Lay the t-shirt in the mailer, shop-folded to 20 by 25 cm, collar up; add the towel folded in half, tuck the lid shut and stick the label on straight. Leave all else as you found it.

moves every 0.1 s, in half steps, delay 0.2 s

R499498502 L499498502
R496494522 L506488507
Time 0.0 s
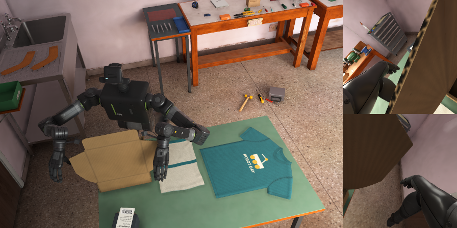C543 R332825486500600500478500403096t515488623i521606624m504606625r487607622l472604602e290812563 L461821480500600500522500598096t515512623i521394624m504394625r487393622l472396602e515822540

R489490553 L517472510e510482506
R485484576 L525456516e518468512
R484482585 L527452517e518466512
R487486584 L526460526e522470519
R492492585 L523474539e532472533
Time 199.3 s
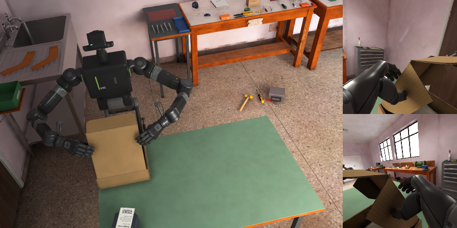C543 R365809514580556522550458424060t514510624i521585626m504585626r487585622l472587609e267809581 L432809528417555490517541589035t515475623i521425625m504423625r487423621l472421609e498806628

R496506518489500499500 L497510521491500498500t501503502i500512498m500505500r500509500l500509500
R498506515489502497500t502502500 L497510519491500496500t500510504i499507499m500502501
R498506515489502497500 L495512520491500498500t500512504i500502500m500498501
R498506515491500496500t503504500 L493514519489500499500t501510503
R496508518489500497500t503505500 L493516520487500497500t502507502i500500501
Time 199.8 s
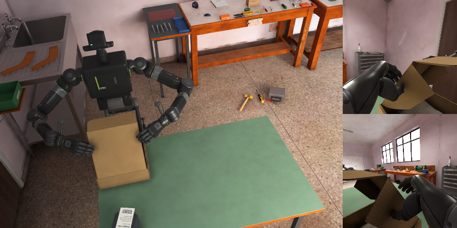C543 R365811518581556518549451428064t514506624i521585626m504585626r487585622l472587609e265812585 L432812532419556485518549585014t515462620i521433624m504434624r487434622l472432609e499809632

R497510519484500496500 L494518522484500496500i500499500m500499501
R496514522482500496500t503506500 L494518524484500496500t502503501m500499501
R496514524482500494500 L494518524482500496500
R496516522484500494500 L492520523482502496500t501502500i500501500
R496516524484500496500 L491520521482502496500
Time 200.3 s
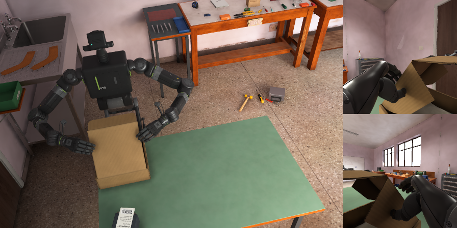C543 R364814522582556511548442434063t514507624i521585626m504585626r487585622l472587609e263817589 L431815536420556478519558579028t514474624i521429625m504431625r488435622l472433609e499813638

R497516521482500496500t503505500e497522526 L493520520482500496500m500499500
R497516521482500496500 L493520520483500498500
R497516519484500494500 L493522520485500498500t501501501
R497518519484500496500 L493524520485500498500e489526522
R497518519484500496500 L494522518484500496500e489526522
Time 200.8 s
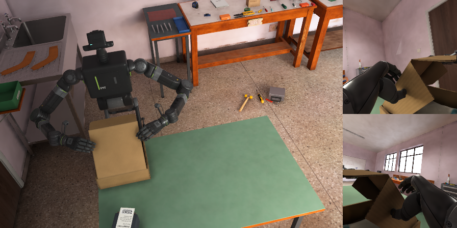C543 R363819526584554503546431444061t515509624i521585626m504585626r487585622l472587609e262823596 L430820541421554470521569570031t514475624i521428625m504430625r488435622l472433609e496820644

R499520519484500496500 L494524518484500496500t501500500e485530521
R498520517486500495500t502503501 L494524516485500498500
R498520517486500495500t501503501 L494524516485500498500
R498520517486500495500 L496524516485500498500
R498520515486500495500t501503500 L496524516487500497500
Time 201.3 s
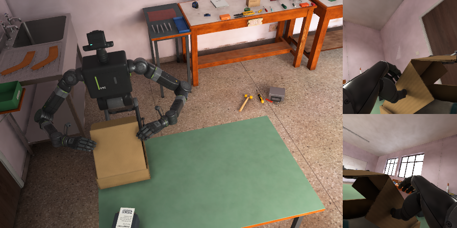C543 R362824530586551495544423454060t516510624i521585626m504585626r487585622l472587609e264832604 L429825545423551462522577559033t514477624i521428625m504430625r488435622l472433609e492829650

R499514511491500498500t501502500 L496516509
R499506504496500499500 L497508505498500499500
hold
hold
Rt502502500
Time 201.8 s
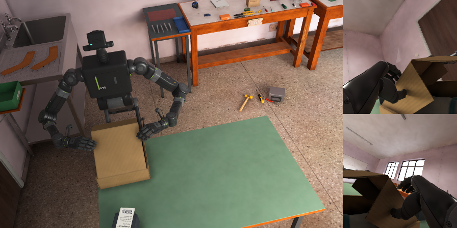C543 R361828533586549491543419461060t515510625i521585626m504585626r487585622l472587609e266836607 L429829547424549458524581553033t514477624i521428626m504430625r488435622l472433609e489833653

R498490499
R493478496501502504500
R486468493502502506500
R483464492502502506500
R488462493503502510500t499499500e470454481
R498452494502504514500e464434472
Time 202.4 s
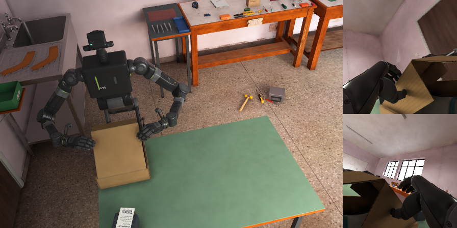C543 R359824532585552491544420460059t517511625i521585626m504585626r487585622l472587609e263831605 L429829547424550459524581553033t514477624i521428626m504430625r488435622l472433609e489833653

R506446498503506518500t498498500
R508444500503508520500
R516450506504508522500
R529458517505508526500
R539466529505510528500
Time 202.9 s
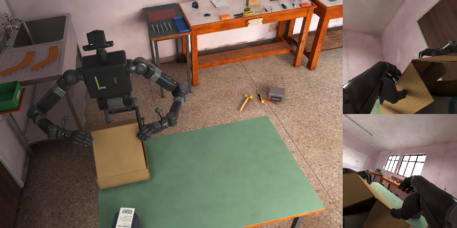C543 R359812531577563489553428456061t515509625i521585626m504585626r487585622l472587609e254812597 L429829547424550459524581553033t514477624i521428626m504430625r488435622l472433609e489833653

R545468536505510528500
R547466537505510528500
R550472538506512529500
R548484541506512529500
R550496547505512528500
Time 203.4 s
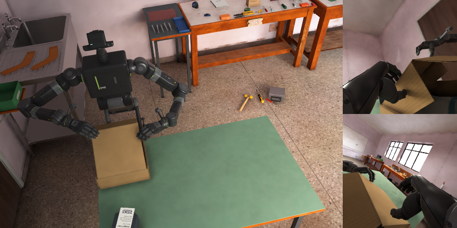C543 R369805538559580487565444449061t515509625i521585626m504585626r487585622l472587609e256796587 L429829547424550459524581553033t514477624i521428626m504430625r488435622l472433609e489833653

R548500549505510528500
R548500549505510528500e568480438
R548500549505510528500
R550508547506510529500
R549520545508508531500
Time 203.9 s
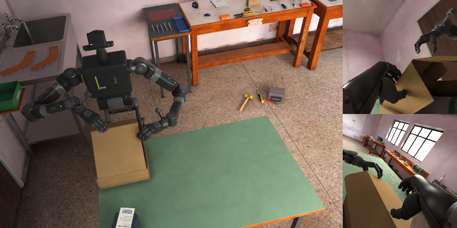C543 R380805548539591487570461441061t515509625i521585626m504585626r487585622l472587609e268794575 L429829547424550459524581553033t514477624i521428626m504430625r488435622l472433609e489833653

R548530539509508533500
R546534539511508532500
R537528531506506523500
R523520517501504510500
R512510505496502499500
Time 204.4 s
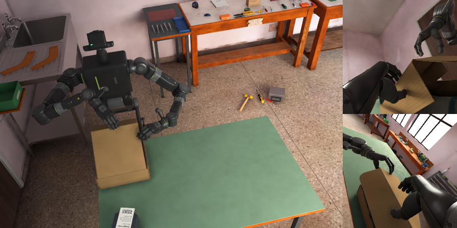C543 R391811559513599492573485433061t515509625i521585626m504585626r487585622l472587609e292788562 L429829547424550459524581553033t514477624i521428626m504430625r488435622l472433609e489833653

R504508501497500495500 L496498499
R504504501497498495500
hold
R500500500 Li500501500
hold
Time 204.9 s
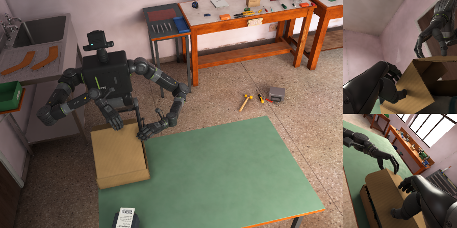C543 R396814561511599490572486432061t515509625i521585626m504585626r487585622l472587609e298789560 L429829547424550459524581553033t515477624i521428626m504430625r488435622l472433609e489833653

hold
hold
hold
hold
R496500501
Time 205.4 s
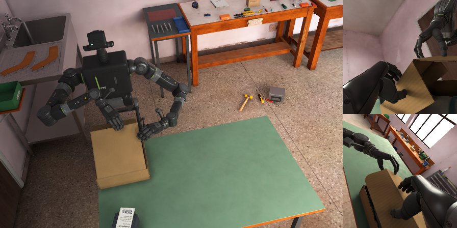C543 R395814561511599490572486432061t515509625i521585626m504585626r487585622l472587609e298789560 L429829547424550459524581553033t515477624i521428626m504430625r488435622l472433609e489833653

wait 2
Rt500500499
hold
L498496501
L504492499499500498500t500503500i500498500m500497500r500495501l500495501
L514486496t500509500i500492500m500490500r500487501l500486501
Rt500500501 L519482493501500496500t500513500i500487500m500487500r500486500l500483500
L519482493m500489500r500488499l501488499
L519482493501500496500r500491499l500493499
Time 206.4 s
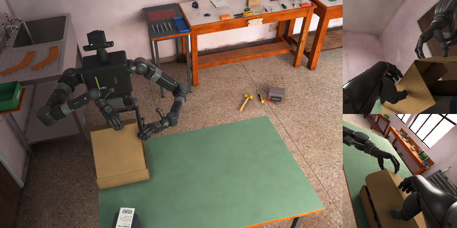C543 R395815561511599490572486432061t515509624i521585626m504585626r487585622l472587609e298789560 L430828547424550459524581553040t515481624i521426626m504426625r487429622l472427610e490832652

R496498501 L516482490501498496500
L512478468506498484500
L507474442510496475500e531434440
L506468424512494468500e529422422
L504472422512494466500e518426419
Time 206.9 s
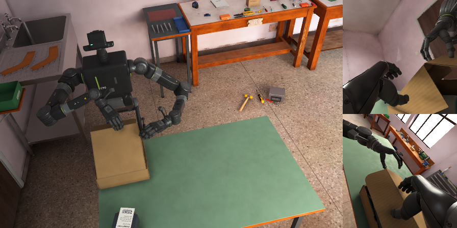C543 R395814561510599490572486432061t515509625i521585626m504585626r487585622l472587609e298789560 L435824541429557460531577556061t514491624i521415626m504415625r487415621l472413609e495823645

R499502502499500498500 L486488419511492464500e501440413
R497504505497500497500 L467506416513492463500
R496508507 L454518413513494465500
R495508505497500497500 L451520412511494464500
R495508505497500497500 L452520414511494464500
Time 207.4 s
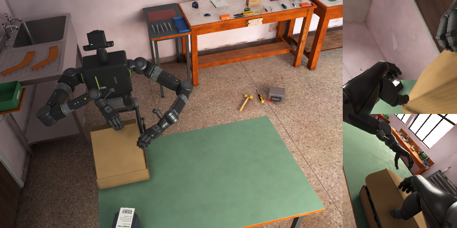C543 R395815561512599489572484433061t515509625i521585626m504585626r487585622l472587609e297790561 L433823521451579464547559565061t514491624i521415626m504415625r487415621l472413609e494809622

R496508507497500497500 L448520415511492464500
R496508507497500497500t500500499 L438530423512494468500
R496508507497500497500 L427540430509494471500
R496510507497500497500i500499500 L423546436509496473500
R498510507497500495500 L421548436509496473500e398480422
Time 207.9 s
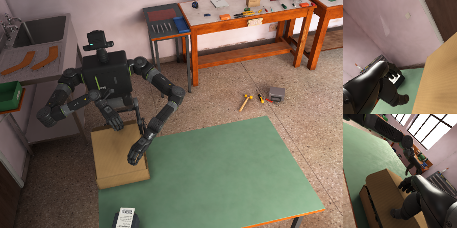C543 R395817562514598487572481433062t515509625i521586626m504585626r487585622l472587609e296792561 L423829502474592471557539572061t514491624i521415626m504415625r487415621l472413609e482802603

R498510507497500495500 L419548437509496473500e385478427
R497508505497500497500i500498499 L422548440507496473500e375482436
R497508505497500497500 L440544462
R497508505t500501501 L461540486500498492500
R500506506498500499500 L476540502
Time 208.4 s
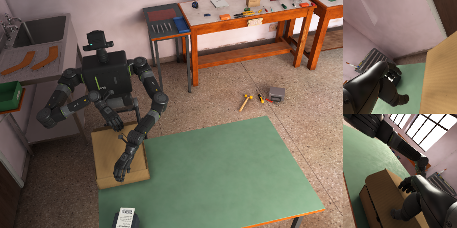C543 R394820563517597485571477433061t515508624i521585625m504585626r487585622l472587609e295795562 L406841486497598478561519577061t514491624i521415626m504415625r487415621l472413609e456797585

R502504506496500499500i500500501 L478536504
R501504504i500501501 L485530504
R501504502497500497500 L491522505
L498518507
R499502504 L502516506
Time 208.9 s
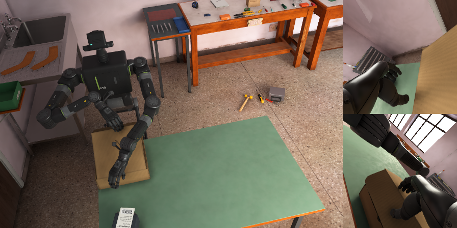C543 R394821564519597482570474434061t515509625i521585626m504585626r487585622l472587609e294797563 L399851484500598478561517577061t514491624i521415626m504415625r487415621l472413609e447801583

R501502504t499501500 L502510506
hold
R501500502
hold
hold
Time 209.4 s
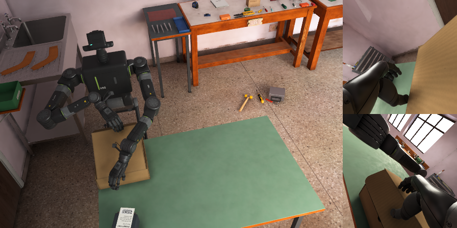C543 R394822564520596482570473434061t515509625i521585626m504585626r487585622l472587609e294798563 L399854485500598478561517577061t514491624i521415626m504415625r487415621l472413609e447803583

hold
hold
Rt500501499 L501496504
Ri500499499
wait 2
R501498502
Ri500500501
R501500502497500497500
R501502502495500495500t499500501
R499506502494500493500
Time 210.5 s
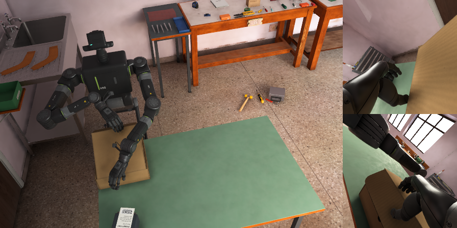C543 R394822564520596482570473434061t515509624i521585625m504585626r487585622l472587609e294798563 L399854485500598478561517577061t514491624i521415626m504415625r487415621l472413609e448803583

R499506502492500492500e488512507
R498506501492500492500
R498506501492500492500
R498508501494500491500
R500508500494500493500
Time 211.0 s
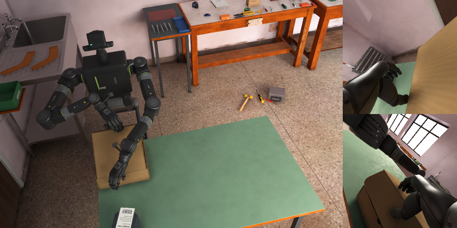C543 R394824564525594476568465436061t515509625i521585626m504585626r487585622l472587609e291801565 L399854485500598478561517577061t514491624i521415626m504415625r487415621l472413609e448803583

R499508498494500493500
R499506498494500493500
R499508498494500493500
R499508498492500494500
R499510498492500494500
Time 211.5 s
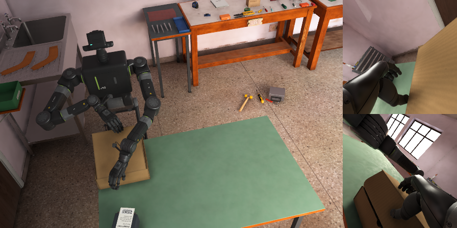C543 R394825563530591472566459437062t515508625i521585626m504585626r487585622l472587609e288804567 L399854485500598478561517577061t514491624i521415626m504415625r487415621l472413609e448803583

R501512496492500492500t499502500
R500514494492500492500
R500516494494498493500t499503500 Lt501501500
R502516491495500495500t499504499
R502514491497500497500t499504499
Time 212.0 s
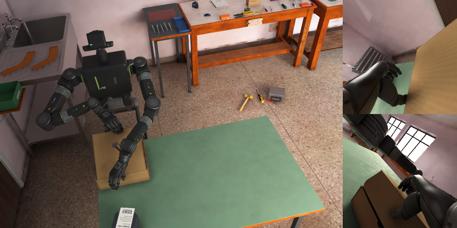C543 R394828562535587467563451440063t515507625i521585626m504585626r487585622l472587609e286809570 L399854485500598478561517577061t514491624i521415626m504415625r487415621l472413609e448803583

R502510493497500497500
R503506495 Lt502501500
Rt498504500
hold
hold
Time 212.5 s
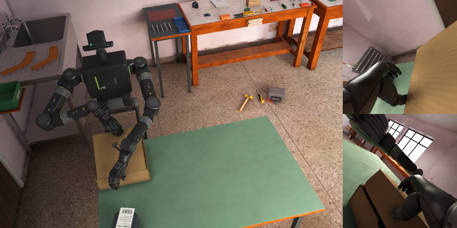C543 R394831560538586465562448441062t516507624i521585626m504585626r487585622l472587609e284812572 L399854485500598478561517577060t514491624i521415626m504415625r487415621l472413609e448803583

R503498497t498505501 Lt502502500
R503500495
R504500493
R504500491t498506500 Lt503502500
R504502491
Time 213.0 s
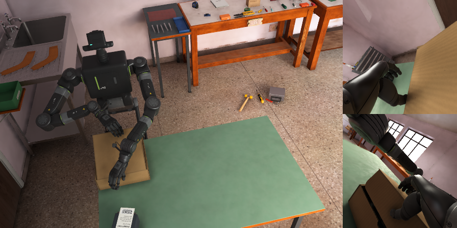C543 R394831560538586465562448441062t515508625i521585626m504585626r487585622l472587609e284812572 L399854485500598478562517577060t514491624i521415626m504415625r487415621l472413609e448803583

R504502491
R504504491 Lt503503500
Rt498506500e499494498
R503502495
hold
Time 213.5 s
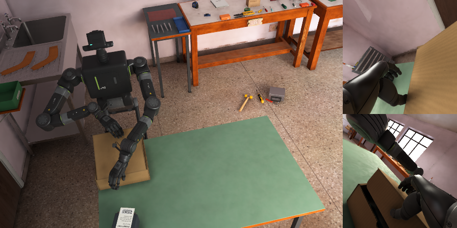C543 R394832558538586465562448441062t516508625i521585626m504585626r487585622l472587609e284812572 L399854485500598478562517577060t514490624i521415626m504415625r487415621l472413609e448803583

Rt497506500
Lt504504500
Rt497506500
R501502498t497506499
R502508499
R502512499496500499500t497506499
R502514501
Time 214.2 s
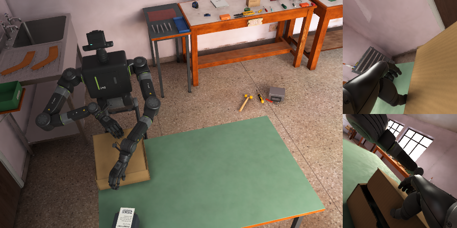C543 R395833558538586465562448441061t515509624i521585626m504585626r487585622l472587609e284811572 L399853485500598478562517577060t514490624i521415626m504415625r487415621l472413609e448803583

R501514502496500499500 Lt504504500
R501514502t497505500
R500514500496500499500 Lt504505500
R502514499
R500514500496500499500t498504501 Lt505505499
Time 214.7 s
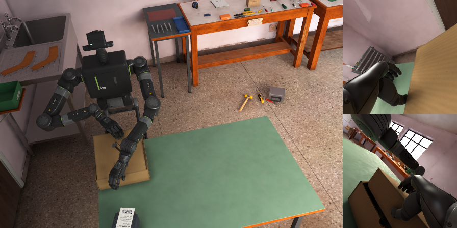C543 R394836558538585463562447442060t515510624i521585626m504585626r487585622l472587609e283814573 L399853485500598478562517577060t514491624i521415626m504415625r487415621l472413609e448803583

R501514502493500498500
R501516502491500498500
R501516502491500498500
R500510506t497504500
R499506513496500499500 Lt504506500
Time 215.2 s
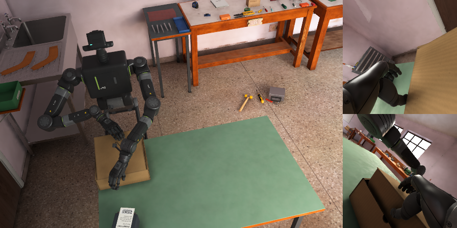C543 R394840559539583460561444444061t515509625i521585626m504585626r487585622l472587609e282818576 L399854485500598478562517577060t515490624i521415626m504415625r487415621l472413609e447803583

R497500519
R496500522e501504502
R497504519
R499512513t499502500
R500518508t500500499
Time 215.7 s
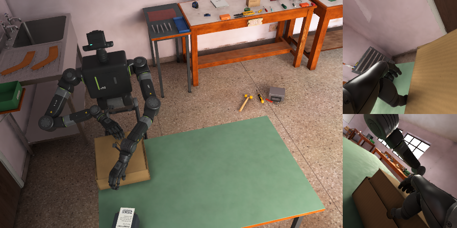C543 R393842563539582458561442446059t513511625i521586626m504585626r487585622l472587609e282821578 L399854485500598478562517577063t516494624i521415626m504415625r487415621l472413609e448803583

R502522506 Lt501501501
R501522504t501498500 Lt501500501
R501522504t502497500i501497499 Lt500499501
R501520504 Lt500498500
R499526504 Lt499498500
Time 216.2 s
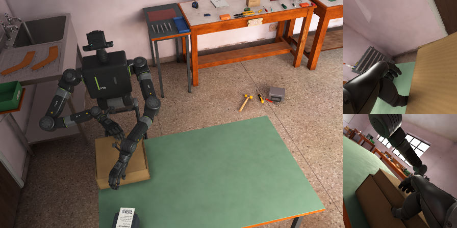C543 R393846564540581458561442446059t513512624i521586626m504585626r487585622l472587609e282823580 L399854485500598478562517577065t517495625i521415626m504415625r487415621l472413609e448803583

R499530504t502493500i500497500m501500499 Lt499498500
R501530502t503489501 Lt499498500
R502532499t504486502i500496501 Lt499498500
R503534497t505482502i500495501m500497500
R503538497t506479502i500494501
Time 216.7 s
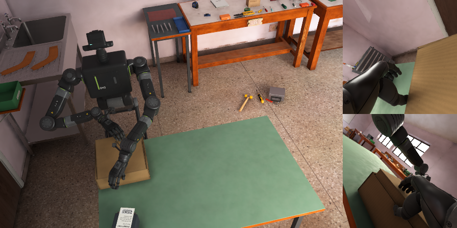C543 R393848565540581457561441447053t512520622i521587625m504587625r487585622l472587609e281825581 L399853486501598478561517577062t516492625i521415626m504415625r487415621l472413609e448803583

R505542497t507476501m500496500
R505544495t508473501i500492500e500510508
R505544495t509470501m500495500
Rt511467501i500491500
Rt512465500m500495500
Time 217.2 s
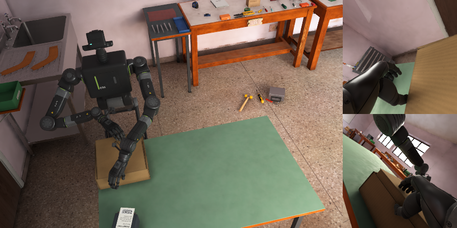C543 R393848566540581456561441447050t511522622i521587625m504587625r487585622l472587609e281825581 L398853486501597478561517577061t515491625i521415626m504415625r487415621l472413609e448803583

R503502497500500500500t513464500i500490500m500494500r500499500l500499500
Rt515463499m500494500
Rt513464497i500494499m500498500
Rt511470495i500503500m500502500
Ri500506500m500503500
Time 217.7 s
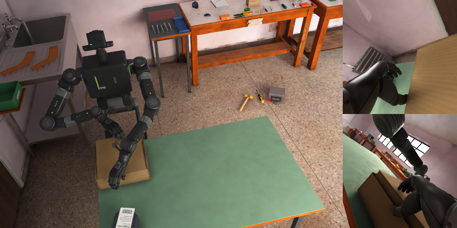C543 R393846565539581456562441448051t516513625i521578626m504581625r487585622l472586609e282824580 L399854485500598478561517577061t515491625i521415626m504415625r487415621l472413609e448803583

R500520500t509473495i500506500
R500518500t508474495
R502516499t507476495m500501500
Rt508480496
R501514502t506484497
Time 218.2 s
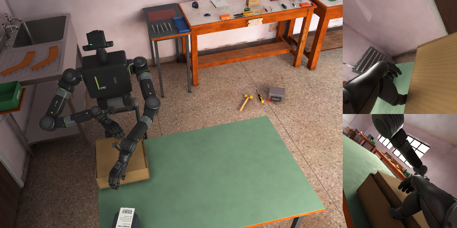C543 R393846565540581456562441448060t519509625i521583625m504583625r487584622l472586609e281824580 L399853485501598478561517577061t515491625i521415626m504415625r487415621l472413609e448803583

R501512502t505488497
R501510502t504491498
Rt494508501
Rt492512503
Rt493510502
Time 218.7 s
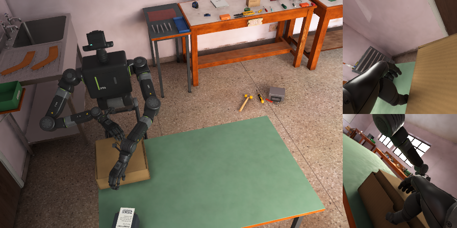C543 R393847565539581457562442447071t524498622i521584625m504584625r487584622l472586609e281825581 L399854485500598478561517577061t515491625i521415626m504415625r487415621l472413609e448803583

hold
Rt498503500
R499496502502500501500t499496500i500506500m500506500r500505500l500505499
R495494505506500507500t499490500i500511500m500511500r500511500l500509498
R494494508509500510500t500486500i500514500m500514500r500514500l500512496
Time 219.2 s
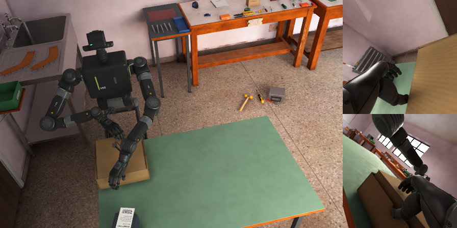C543 R393847565540581456561441447060t516509624i521584625m504584625r487584622l472586609e281825581 L399853485500598478561517577061t515491625i521415626m504415625r487415621l472413609e448803583

R492494510511500510500
R492494508511502510500r500505499
R492494508511502510500
R492494508511500511500e506478482
R492492508511500511500e506476482
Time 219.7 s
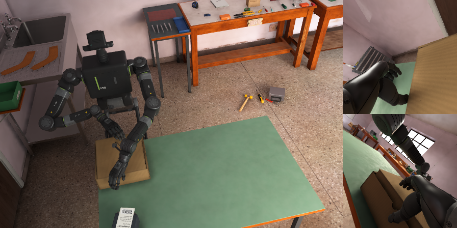C543 R391846566533587463565450442089t515495624i521599625m504599625r487599622l472599605e282821578 L399854485500598478561517577061t515491625i521415626m504415625r487415621l472413609e448803583

R492496508509500510500e505482486
R495504505e501494496
R499510502
R501510502
R501510502 L501498502
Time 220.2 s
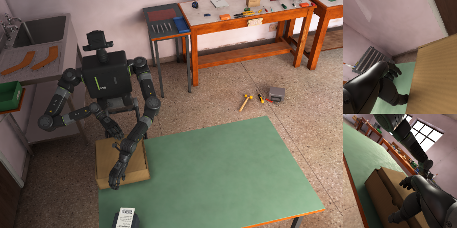C543 R389846568527591469568459439090t515494624i521599625m504599625r487600621l472599605e283818576 L399854485500598478561517577061t515491625i521415626m504415625r487415621l472413609e448803583

R501510502
R501510502
R501510502
R501510502
R501510502
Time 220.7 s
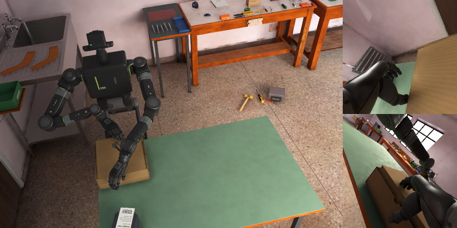C543 R389849568527591469568459439090t515494624i521600625m504599625r487600621l472599605e282819577 L399854485500598478561517577061t515491625i521415626m504415625r487415621l472413609e448803583

R501510502i500499501
R502510501
R502508501
hold
hold
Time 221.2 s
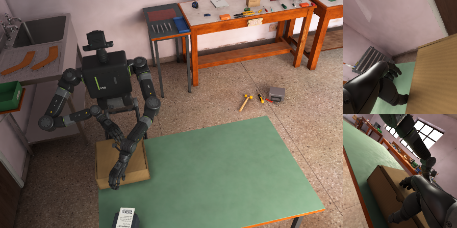C543 R389851568527591469568459439090t515494624i521600626m504599625r487600621l472599605e282821578 L399854485500598478561517577061t515491625i521415626m504415625r487415621l472413609e448803583

Ri501499500
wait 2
R501502502
R501506502
R501508502
R501508502i500499500
R501508502
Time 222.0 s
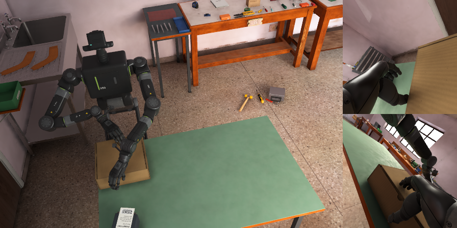C543 R389853568527591469568459439090t515495624i521599625m504599625r487600621l472599605e282821578 L399854485500598478561517577061t515491625i521415626m504415625r487415621l472413609e448803583

R501508502
R501506502
hold
hold
Ri499499500
